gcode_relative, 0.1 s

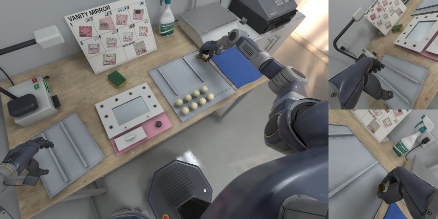R 615 -451 928, 1 0 -100, 95 30 1, 8, tips 15 31 124, 16 64 125, 6 44 67, -10 40 59, -21 40 54. L 417 420 1043, 0 0 -100, -94 33 0, 74, tips 15 -2 125, 21 -91 126, 4 -91 125, -13 -92 122, -28 -94 108. Base. Camera 153 118 1611, 37 -24 -90, -49 -87 3

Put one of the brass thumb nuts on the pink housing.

T1 G91 G1 X-7.4 Y22.9 Z3.4 A0.0 B0.0 C3.4 S0.0
T1 M100 (middle) 0.1 0.0 -1.9
T1 M100 (little) -0.3 0.8 -1.2
T2 G91 G1 X0.0 Y0.0 Z0.0 A0.0 B0.0 C0.0 S74.7
